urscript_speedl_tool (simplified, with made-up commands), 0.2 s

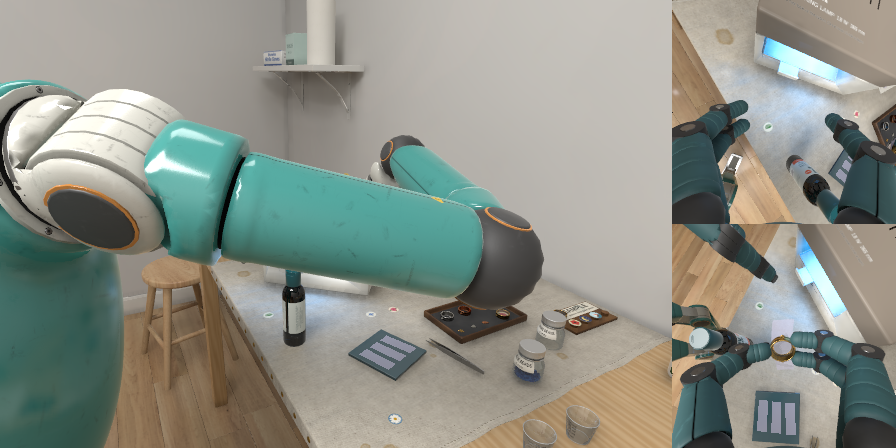R -1 314 735, -46 82 33, 59 1 81, 18, tips 0 -21 130, 12 14 130, -12 15 131. L -136 326 775, 26 86 44, 96 -26 -5, 85, tips 0 56 146, 12 -47 146, -12 -47 146. Base. Camera 1226, 0 33 94, 100 -1 0

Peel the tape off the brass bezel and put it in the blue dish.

right: speedl(in_tool([0.000, 0.000, 0.000, 0.00, 0.00, 0.00]), a=5)
right: rq_move(249)
right: set_thumb([0.000, 0.000, 0.000])
right: set_index([0.000, 0.000, 0.000])
right: set_middle([0.000, 0.000, 0.000])
left: speedl(in_tool([0.008, 0.037, -0.035, -0.35, -0.31, 0.12]), a=5)
left: rq_move(119)
left: set_thumb([0.000, -0.027, -0.004])
left: set_index([0.000, 0.038, -0.052])
left: set_middle([0.000, 0.038, -0.052])
set_base([0.000, 0.000, 0.00])
